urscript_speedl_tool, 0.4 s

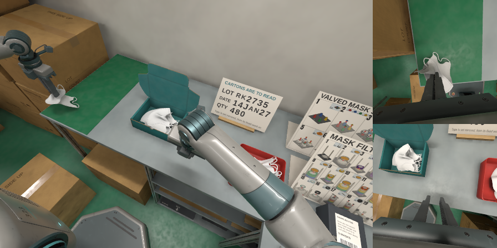R 36 589 307, -4 97 25, 91 14 -39, 31. L -598 645 635, 0 100 0, 93 0 -37, 3. Base. Camera 750, 6 80 60, 100 -7 0

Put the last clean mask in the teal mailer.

speedl(in_tool([0.000, 0.000, 0.000, 0.00, 0.00, 0.00]), a=5) # right
rq_move(194) # right
speedl(in_tool([0.011, 0.045, -0.032, -0.01, 0.02, 0.15]), a=5) # left
rq_move(244) # left
set_base([0.000, 0.000, 0.000])
